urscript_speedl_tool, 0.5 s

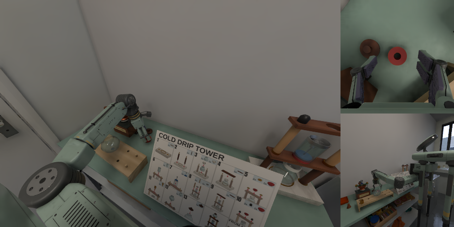R -151 502 499, 25 97 7, 29 0 -96, 86. Base. Camera 1348, 0 57 82, 100 0 0

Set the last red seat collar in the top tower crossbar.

speedl(in_tool([-0.008, 0.002, 0.033, 0.02, -0.01, 0.01]), a=5)
rq_move(118)
set_base([0.000, 0.000, 0.000])
